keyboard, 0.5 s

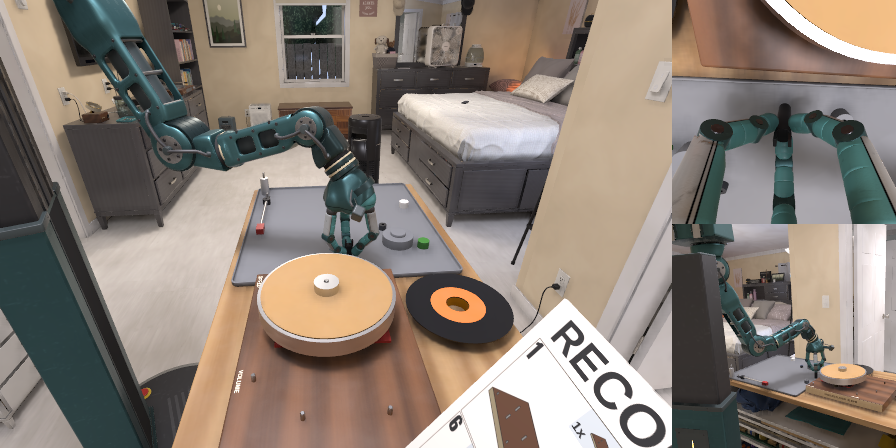R 21 368 591, -1 100 0, -92 -1 39, 11, tips 0 -15 151, 12 7 150, -11 6 150. Base. Camera 423, 0 47 88, 100 1 0

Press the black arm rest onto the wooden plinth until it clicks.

> a3 r43 s13 e3 l1 x11
